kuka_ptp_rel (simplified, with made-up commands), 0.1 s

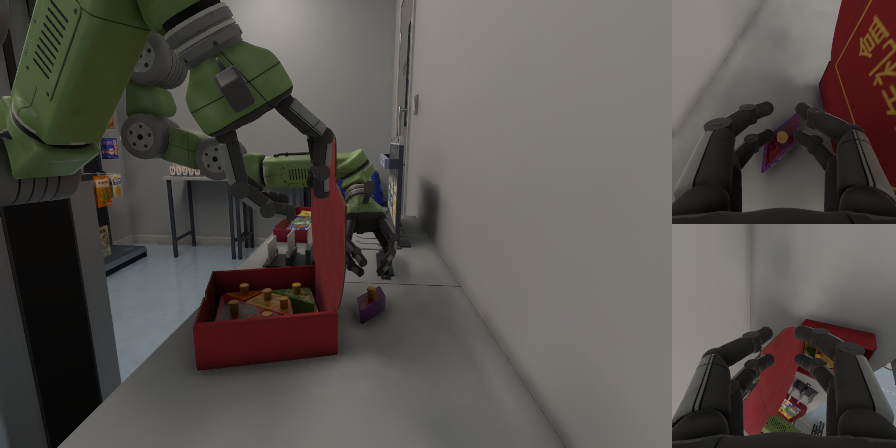R joints 16 -12 78 67 93 -151 -142, 540 -210 1029, 37 38 -85, -80 -33 -50, 24, tips 18 -20 146, 18 20 147, -18 20 147, -18 -20 146. L joints 6 -7 69 31 79 -98 41, 594 67 857, 25 -72 -65, -94 -33 0, 24, tips 18 20 147, 18 -20 147, -18 -20 146, -18 20 146. Torso joints 669. Base. Camera 654 -579 1083, -19 96 -23, 98 20 1

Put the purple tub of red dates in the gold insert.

R: PTP_REL {A1 0.01, A2 -0.07, A3 0.05, A4 0.04, A5 0.02, A6 -0.02, A7 0.02}
L: PTP_REL {A1 -0.36, A2 0.11, A3 -0.21, A4 -0.05, A5 -0.87, A6 0.47, A7 0.18}
L: GRIP(23.8)
